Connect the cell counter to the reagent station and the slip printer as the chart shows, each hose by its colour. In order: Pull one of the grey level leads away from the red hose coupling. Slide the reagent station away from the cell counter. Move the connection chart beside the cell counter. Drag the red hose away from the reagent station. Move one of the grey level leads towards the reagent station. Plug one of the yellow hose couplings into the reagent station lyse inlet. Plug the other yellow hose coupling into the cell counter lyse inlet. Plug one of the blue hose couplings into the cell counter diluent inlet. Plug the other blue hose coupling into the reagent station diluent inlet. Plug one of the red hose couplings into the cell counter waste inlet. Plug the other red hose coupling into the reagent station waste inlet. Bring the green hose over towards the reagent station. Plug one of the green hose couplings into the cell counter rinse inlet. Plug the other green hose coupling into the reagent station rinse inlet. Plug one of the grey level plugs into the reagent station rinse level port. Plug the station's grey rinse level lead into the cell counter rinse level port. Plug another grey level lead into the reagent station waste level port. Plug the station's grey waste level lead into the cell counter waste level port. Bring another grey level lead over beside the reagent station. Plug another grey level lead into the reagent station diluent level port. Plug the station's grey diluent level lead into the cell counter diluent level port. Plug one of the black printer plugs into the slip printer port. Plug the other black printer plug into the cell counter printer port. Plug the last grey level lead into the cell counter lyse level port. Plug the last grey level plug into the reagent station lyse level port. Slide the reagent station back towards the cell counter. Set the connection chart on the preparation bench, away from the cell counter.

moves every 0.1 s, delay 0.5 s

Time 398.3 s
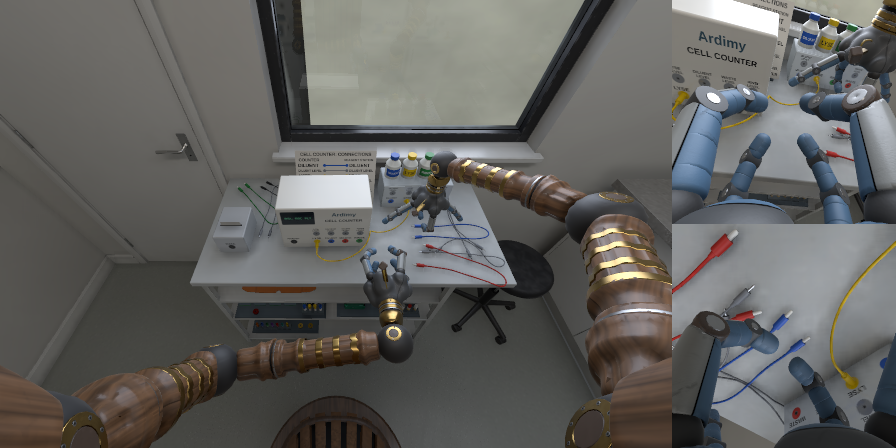C551 R583703419500600500495500600023t500479663i646500658m500521663r354500657e624596329 L537679362505526597552417520056t500538679i538500679m500462679r462500679e431670281 E500550

R496517499500495500500
R494527499500491500500e484515506
R494534499500488499500e480518506
R495537499500488499500e478522505
R496536499500490500500e478522503
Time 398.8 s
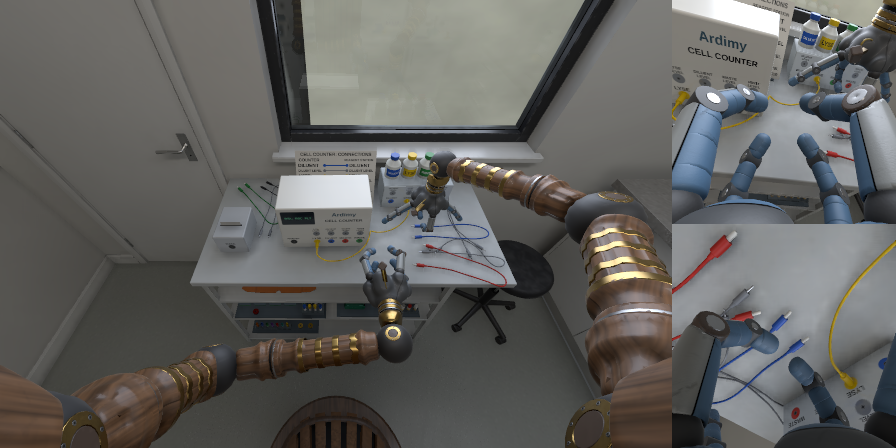C551 R583703419500600500495500600023t500479663i646500658m500521663r354500657e623596329 L537679363505526597552417520056t500538679i538500679m500462679r462500679e430670281 E500550

R498528499
R499518498
R499508498
R499501499
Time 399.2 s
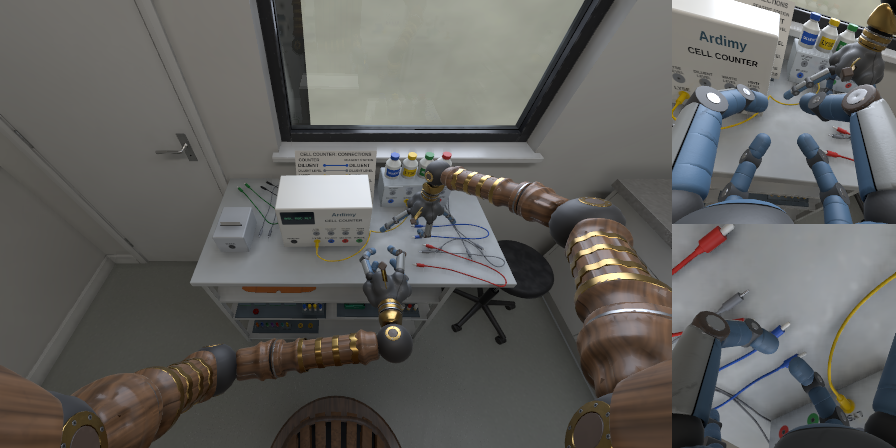C551 R580716419500600499480501598023t500479663i646500658m500521663r354500657e616604331 L537679363505526597552417520056t500538679i538500679m500462679r462500679e430670281 E500550

hold
hold
Rt500505500m500495500
hold
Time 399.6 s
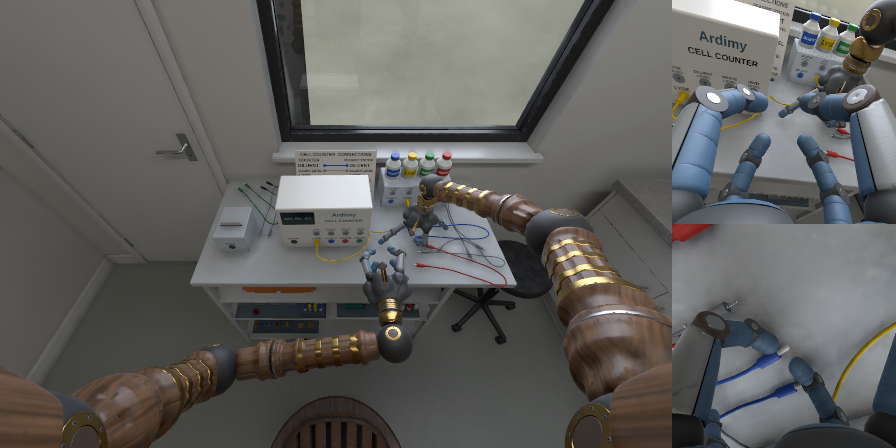C551 R580728419500600499474501596023t500479663i646500658m500521663r354500657e611610331 L537680362505526597552417520056t500538679i538500679m500462679r462500679e431670281 E500550

Rt500505500m500495500
Rt500505500m500495500
Rt500505500m500495500
Rt500505500m500495500
Rt500505500m500495500
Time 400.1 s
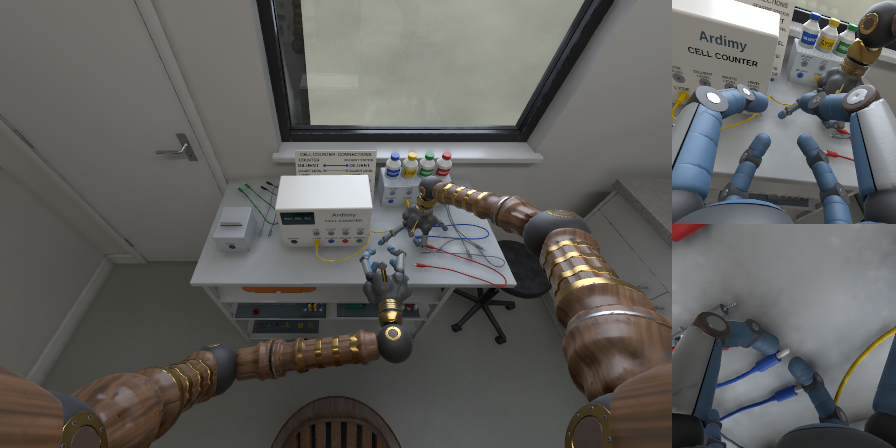C551 R580728419500600499474500597017t500482663i646500658m500518663r354500657e611610331 L537680362505526597552417520056t500538679i538500679m500462679r462500679e431670281 E500550

Rt500505500m500495500
Rt500505500m500499500
Rt500505495i497500502m500491493r502500502
Rt500510490i493500506m500482484r504500504
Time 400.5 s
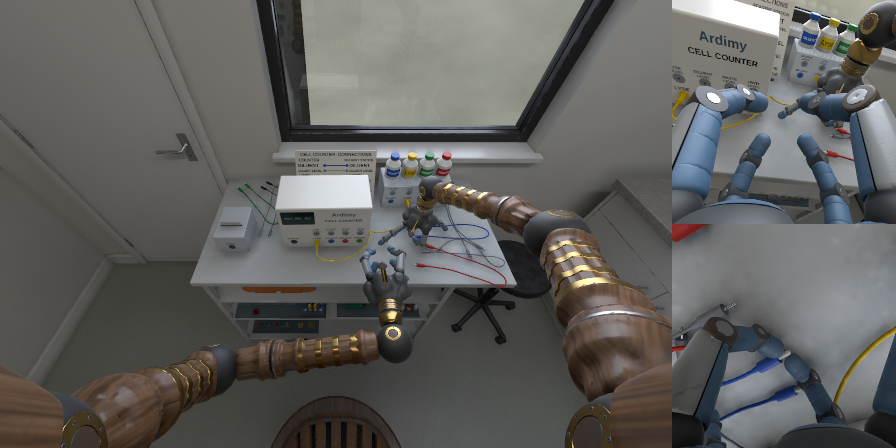C551 R580728419500600499474500597005t500488663i646500658m500513663r354500657e611610331 L537680362505526597552417520056t500538679i538500679m500462679r462500679e431670281 E500550

Rt500512487i492500506m500477479r507500506
Ri492500506m500479481r508500506
Rt500512490i492500506m500480483r508500506
Rt500511491i492500505m500481485r508500506
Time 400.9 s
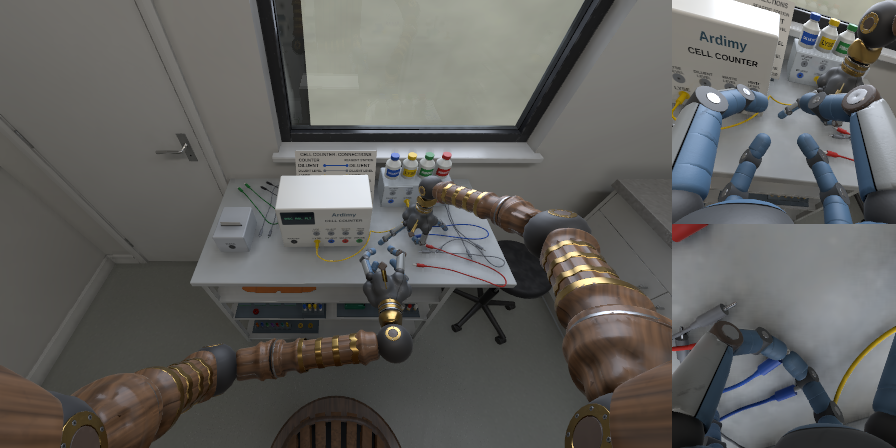C551 R580728419500600499474500597000t500492664i645500658m500511664r354500657e611610331 L537680363505526597552417520056t500538679i538500679m500462679r462500679e431670281 E500550

Rt500507494i492500505m500486490r508500505
R499498499t500506495i492500505m500488491r508500505
R499497499t500508493i492500505m500486488r508500505
R499494499t500510492i492500505m500484487r508500505
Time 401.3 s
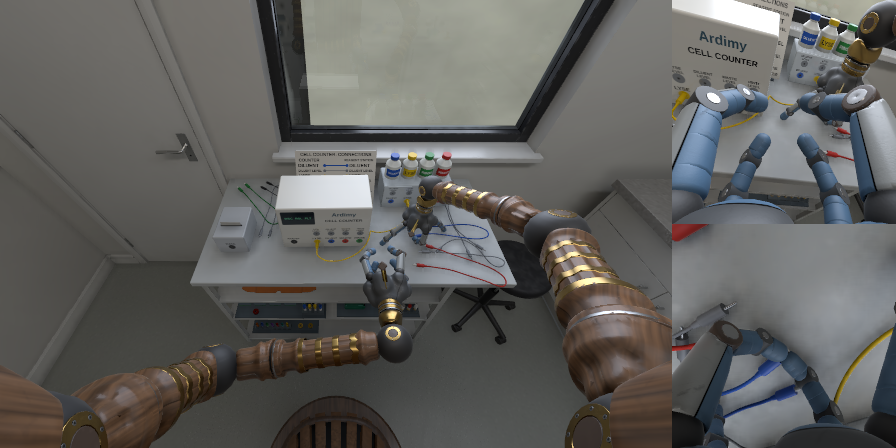C551 R580728419500600499474500597000t500492662i636500665m500510662r363500664e611610331 L537680363505526597552417520056t500538679i538500679m500462679r462500679e431670281 E500550

R499489499t500512490i492500505m500482484r508500505
R499483499t500511491i492500504m500483485r509500505
R500478499t500507494i491500504m500488490r509500504
R499481498t500506495i492500504m500489492r509500504
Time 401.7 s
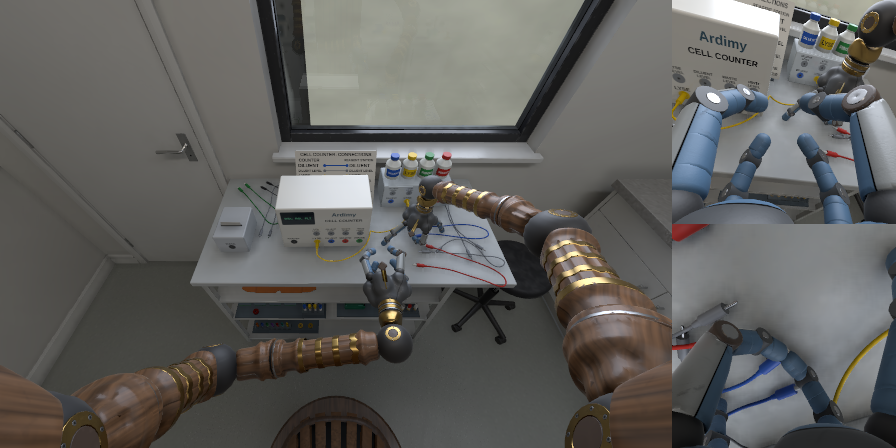C551 R580727419500600500474500597000t500491662i630500669m500509662r369500668e611609331 L537680363505526597552417520056t500538679i538500679m500462679r462500679e431670281 E500550

R499490498500499500500i495500502
Ri498500501r503500502e496498504
hold
hold
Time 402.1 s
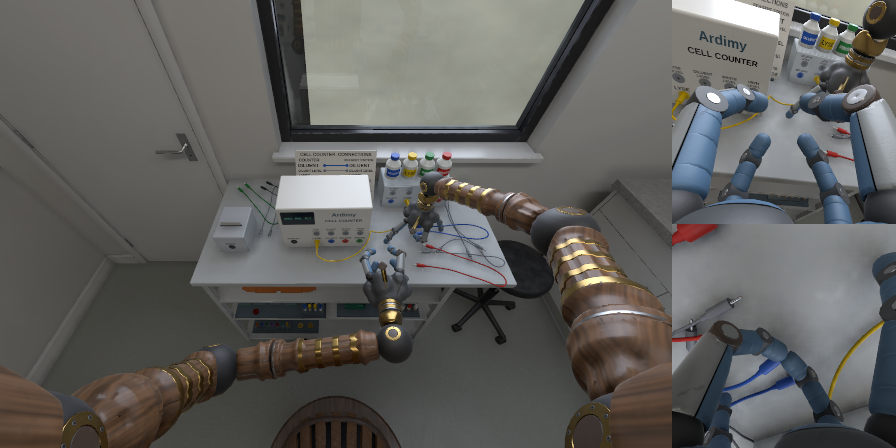C551 R580721419500600500474500597000t500491662i619500675m500509662r380500675e615606330 L537680362505526597552417520056t500538679i538500679m500462679r462500679e430670281 E500550

hold
R499487498t500507494i501500500m500488490r499500500 L499502499501500495500
R499474498500501500500t500508494 L500505500502501490500
R498468498500505503500t500509493m500486489 L500506500503501489500
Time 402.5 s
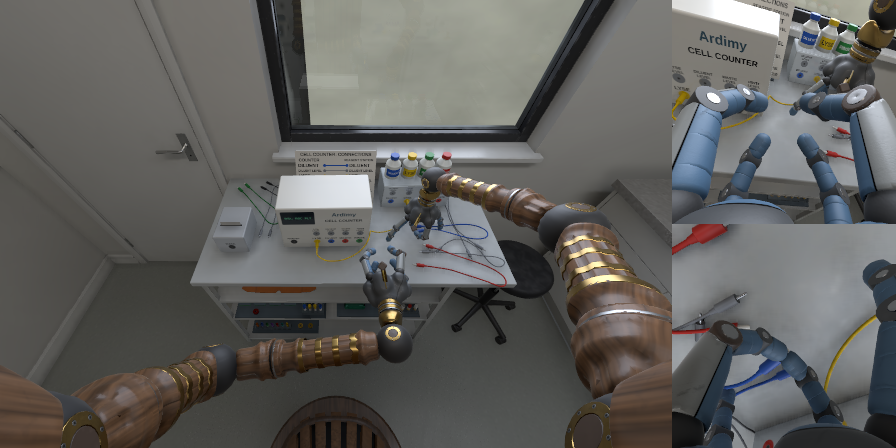C551 R580718419500600500473500596000t500491663i614500677m500509663r385500677e616604331 L537679363505526597552417520056t500538679i538500679m500462679r462500679e430670281 E500550

R496470495499508507500t500508494m500487490e513491494 L499505500503501489500
R494477491498511510500t500510492m500485487e514497491 L499505500502501489500
R492484490497513512500t500511490m500482484e513504488 L499505500502501489500
R491489489496513513500t500514488m500479481e511509487 L500505500502501489500
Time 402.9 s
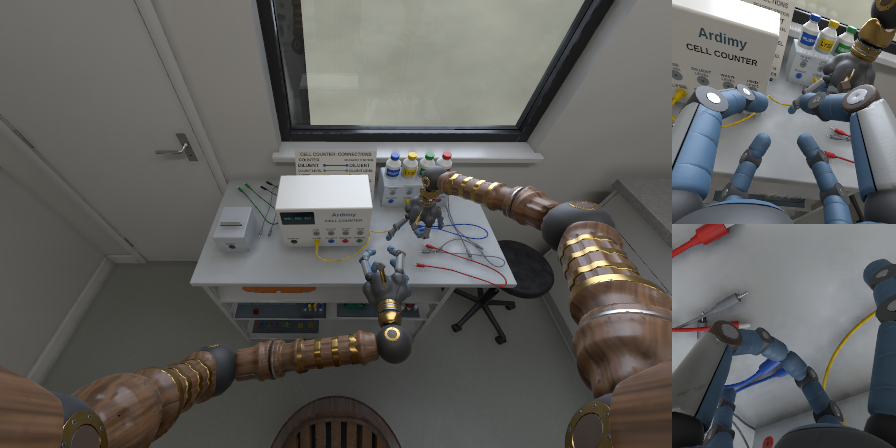C551 R580713419500600500474500596000t500491663i615500677m500509663r384500677e618601330 L537681363507524597546413518056t500538679i538500679m500462679r462500679e429670280 E500550

R491491489496513513500t500515487m500477479e509510488 L499504501502501489500
R491493488495513512500t500517485m500474476 L499504500501501489500
R491494488495513512500t500518484m500473475 L499504500501501489500
R492495488494513512500 L499504500502501489500
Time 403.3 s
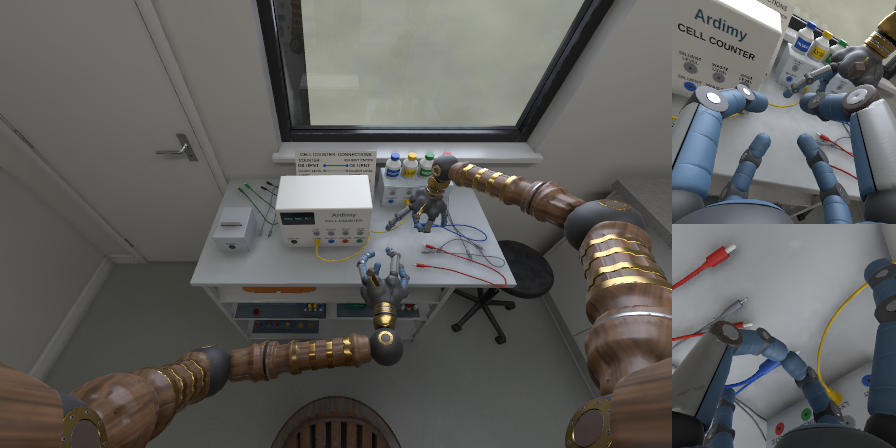C551 R577704416486599499489500599000t500492663i616500677m500510663r384500677e626599326 L537683363512518598531406514056t500538679i538500679m500462679r462500679e426670280 E500550

R492496488494512512500m500473474 L499503500502502489500
R492496489493512512500t500516485m500475477r501500500 L499503500502502489500
R491497489492512512500i499500500 L499504500501502489500
R491497489492512512500t500513489i496500501m500480483r503500501 L499504500501502489500
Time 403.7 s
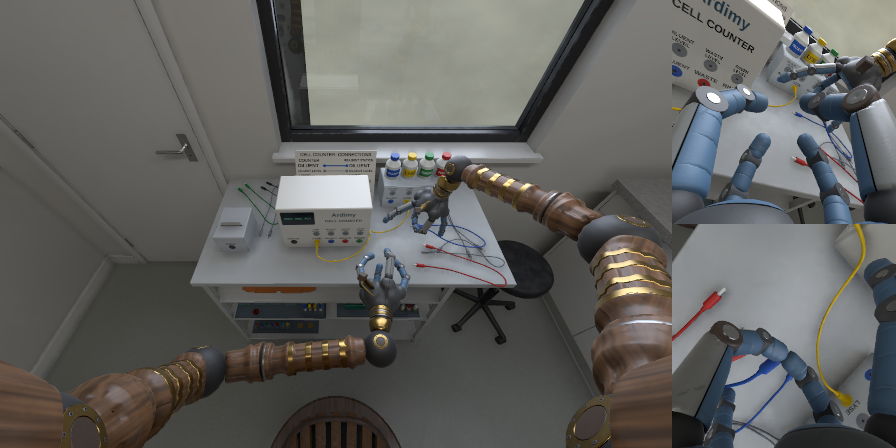C551 R573701411468595496509507599000t500492663i616500677m500510663r384500677e631604319 L538685364516514598515402512056t500538679i538500679m500462679r462500679e423670280 E500550

R492497489492511511500t500509493i497500501m500485489r504500501 L499504500502502489500
R493498489491511511500t500510492i499500500m500485488r502500501e499513493 L500503500502502489500
R492498490490510512500t500509493i502500500m500486489e497513494 L499503500501502489500
R492499489490510512500r499500500e496515494 L499504500501502489500
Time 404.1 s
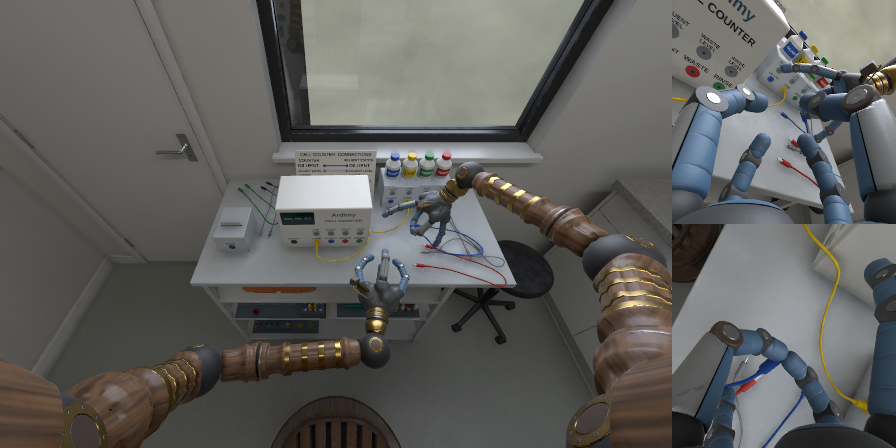C551 R569699407450587494525521595000t500492663i615500677m500510663r384500677e634611314 L538687364520508598498400509056t500538679i538500679m500462679r462500679e421669280 E500550

R491498489490510511500 L499504500501502489500
R491498489489509511500i501500500 L499504500501502489500
R491498489489508511500r499499499 L499504500501502489500
R491498489488508511500 L499504500501503489500
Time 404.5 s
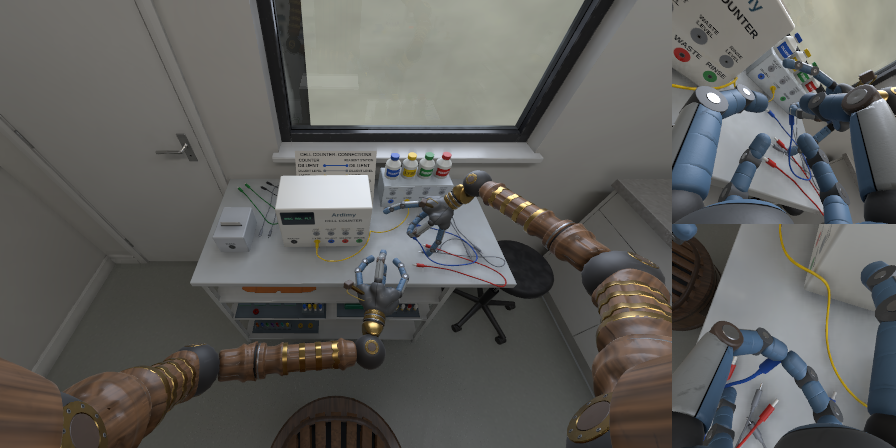C551 R566698402435576493535538585000t500491663i613500678m500510663r386500678e634617309 L538688365524502597482402507056t500538679i538500679m500462679r462500679e419669281 E500550

R491498489488508511500 L499504500501503489500
R490499489488507512500 L499504500501503490500
R490499489487507512500 L499504499501503490500e502501499
R489499489487506511500 L499504500501503489500
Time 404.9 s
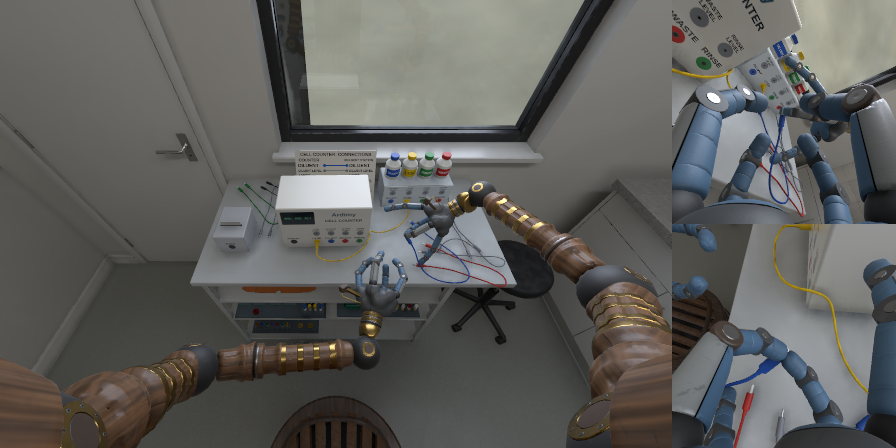C551 R562697398423563491539558572000t500491663i616500678m500510663r386501678e633623305 L538691365527496596465406506056t500538679i538500679m500462679r462500679e419669281 E500550

R488498488487505511500 L499505500501503489500
R487498488486505511500 L499505499501504489500
R486499488486505511500e489512498 L499506499501504490500
R483501488486504511500 L499508500500503491500
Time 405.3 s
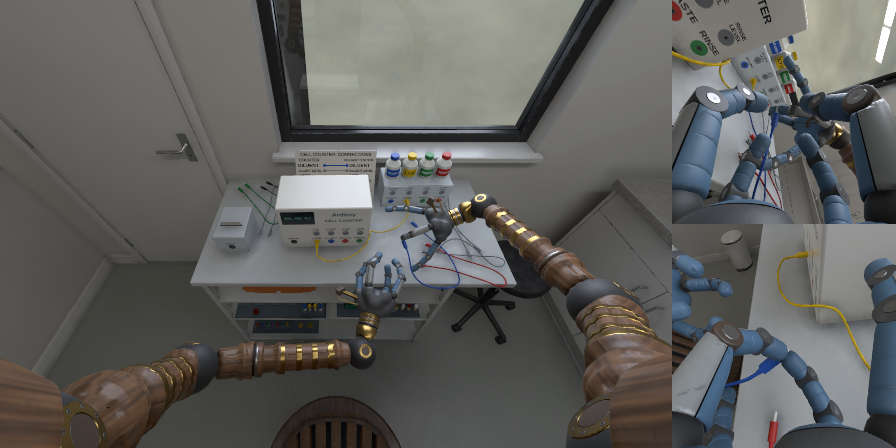C551 R558696394412546491534576554000t500491664i616500678m500510663r385500677e630630301 L538692366530490595451413507056t500538679i538500679m500462679r462500679e419668281 E500550

R481501489487503510500 L499509499500502492500
R478502491492501507500 L499510499
R478502495497500503500 L499510499500501499500
R485501497 L499506499
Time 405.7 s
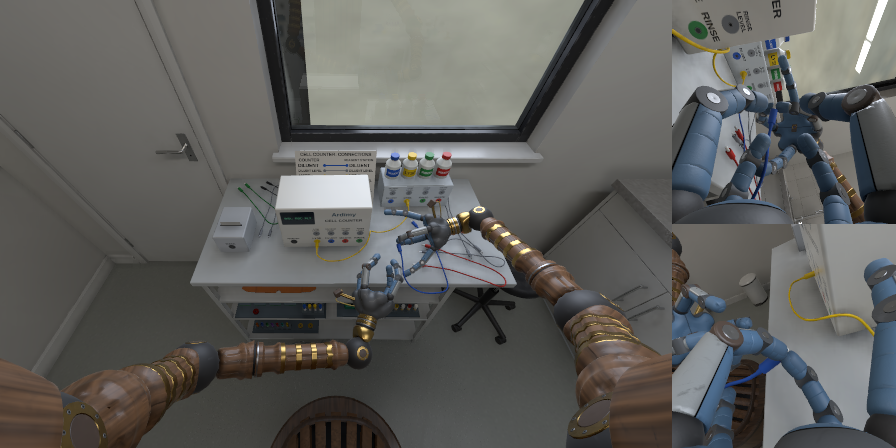C551 R552695389405529490524591534000t500491664i616500678m500510663r385500677e627637299 L539695366533483593438422508056t500538679i538500679m500462679r462500679e420668282 E500550

L499501499500500500500
L499499499
hold
hold
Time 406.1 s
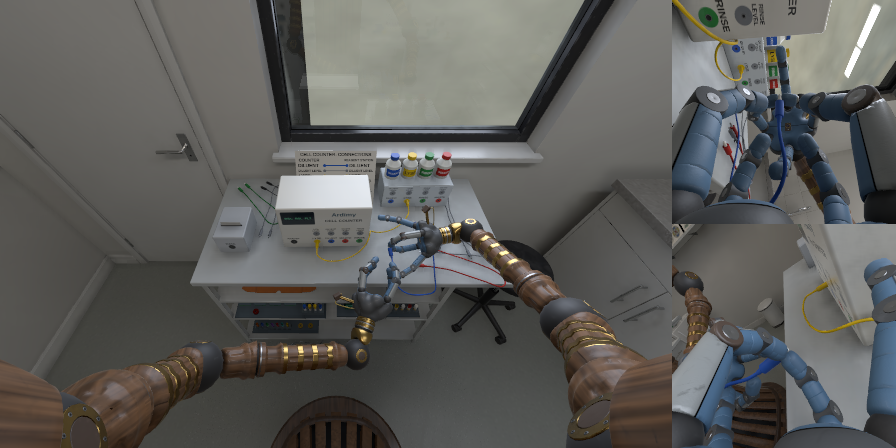C551 R544696386402518489515597521000t500491664i616500678m500510663r385500677e621642298 L539700366534481592432427510056t500538679i538500679m500462679r462500679e422669282 E500550

L502498510501502500500t500498500i499500500m500502500r502500500
L506497520502503501500t500493500i493500500m500508500r508500500
L508496524502503501500t500492500i492500500
L509495521502502501500t500492497i489500496m500511496r511500496
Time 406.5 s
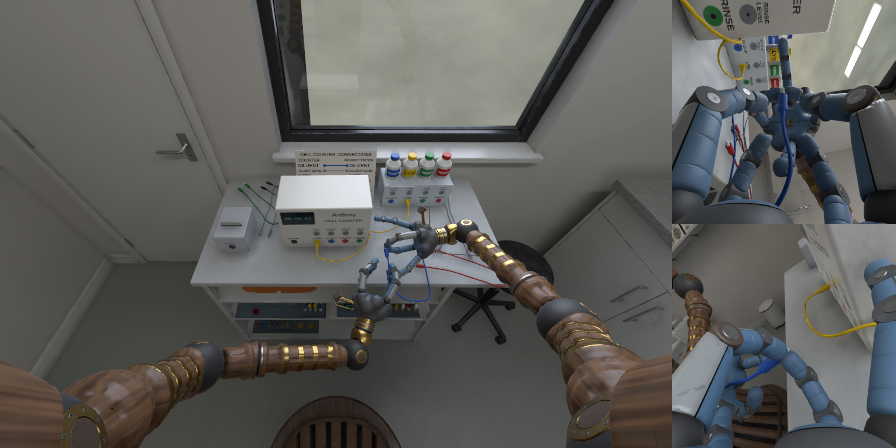C551 R543696386402518489515597521000t500491664i616500678m500510663r385500677e621642297 L539700366534481592432427510056t500538679i538500679m500462679r462500679e422669282 E500550

L505496512t500498500i499500500m500502500r502500500
L501498503500501500500t500497500i496500500m500503500r503500500
Li500500502r501500502
Li497500501
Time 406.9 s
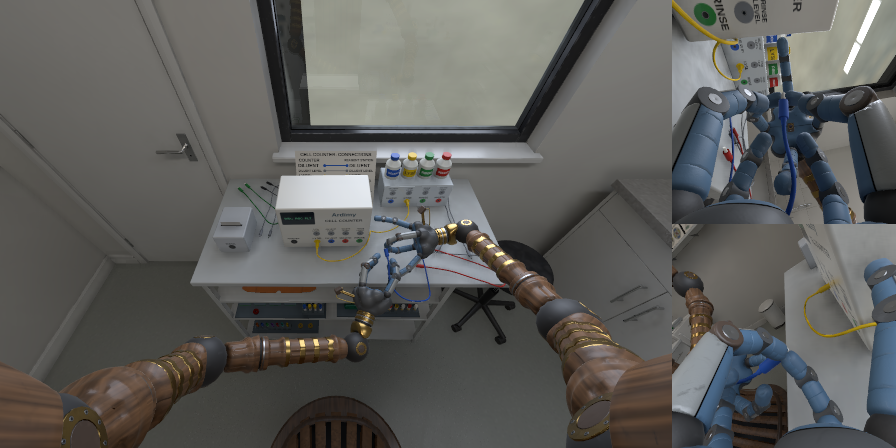C551 R543696386402518489515596521000t500491664i616500678m500510663r385500677e621642297 L541699373537479590433426510045t500532679i534500679m500467679r467500679e425667286 E500550

Lt500495498i493500497m500508497r508500497
L500500497t500499500i498500500m500501500r502500500
R499499499 L501500496t500496501i496500501m500503501r504500501
Lm500501502r502500502
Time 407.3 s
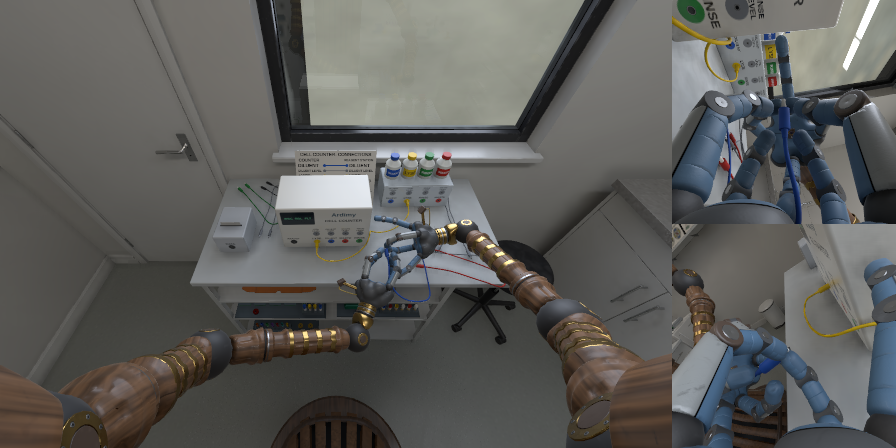C551 R543696385402518489515596521000t500491664i616500678m500510663r385500677e621642297 L543698377538479590434426511036t500528679i529500678m500472679r472500679e426666288 E500550

Lt500496501i496500501m500503501r504500501
Lt500495500i494500500m500505500r506500500
Lt500494499i494500499m500506499r507500499
Lt500494499i494500499m500506499r507500499
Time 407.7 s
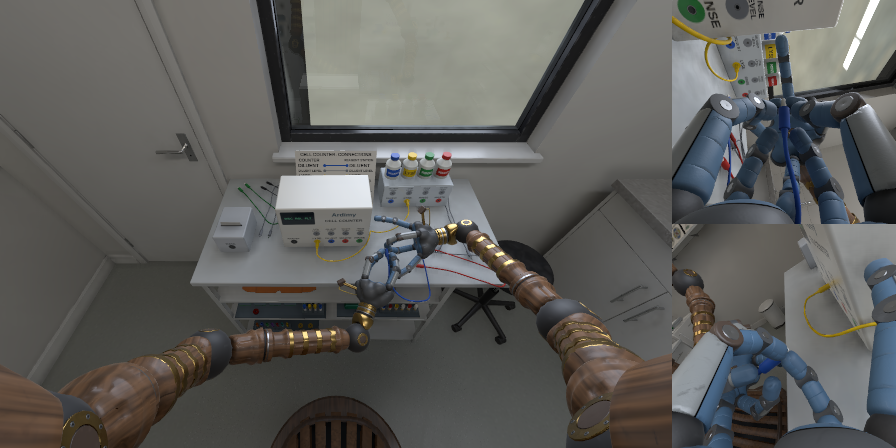C551 R543696385402518489515597521000t500491664i616500678m500510663r385500677e621642297 L543699376538479590434426511030t500525678i525500678m500475678r476500679e426667288 E500550

Lt500495500i494500500m500506500r507500500
Lt500498500i495500500r503500500
Rt500508493i503500498m500487490r496500499 Lt500501500i499500500m500505500r500500499
Rt500502496i514500492m500495494r484500492 Lt500497498i495500497m500504497r507500496
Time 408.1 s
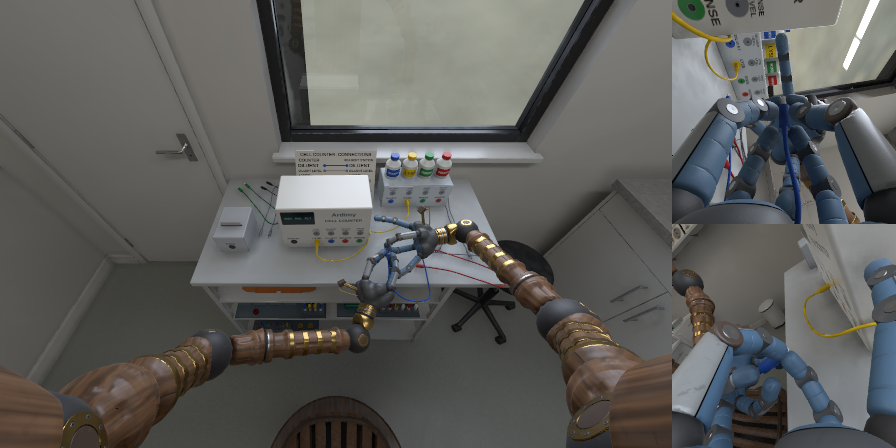C551 R543696385402518489515596521000t500491664i616500678m500510663r385500677e621642297 L543699376538479590434426511020t500519679i520500679m500480679r481500680e426667288 E500550

R499499499t500495498i522500487m500504498r481500490 Lt500492496i490500494m500509494r513500493
R499499499t500493500i517500490m500507500r479500487 Lt500491496i489500494m500509494r514500493
Rt500492501i516500489m500508501r479500485
Rt500496501i512500490m500505501r480499483 Li489500494
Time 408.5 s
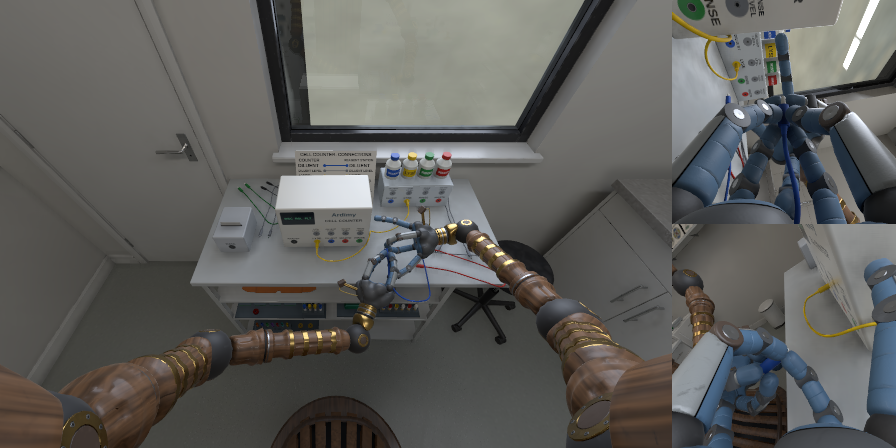C551 R543696386402518489515596522000t500491664i616500677m500510663r385500677e621642297 L543699376538479590434426511013t500517679i516500680m500484680r484500680e426667288 E500550

Rr483499485 Lm499509495
Rr489499489 Lt500492496i488501494
R499499499i503500497 Li488501493m499510494r513500493
R499498501i503500497r496500496
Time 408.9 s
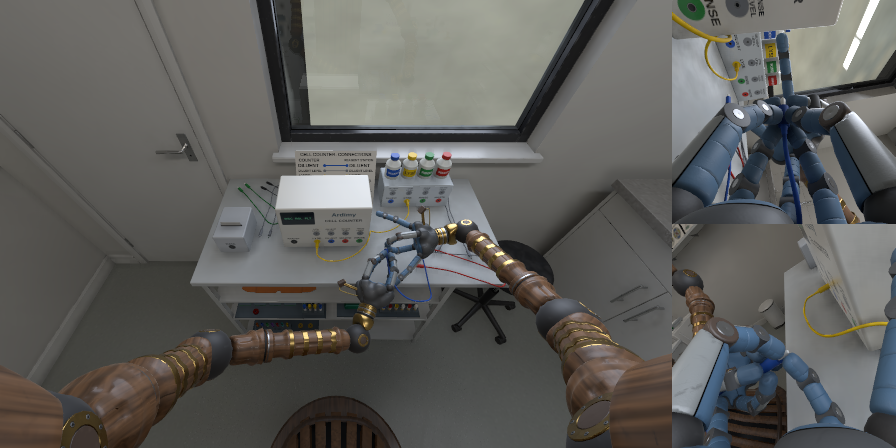C551 R543696386402518489515596522010t500485663i637500665m500515662r363501665e621642297 L543699376538479590434426511010t500515679i516500679m500485678r486500679e426667288 E500550

R499497503i503500497r499500499 Lt500492495
R501496506i503500497r502500501
R507496507i503500497r505500505
R515495505i503500497r506500506e502491509
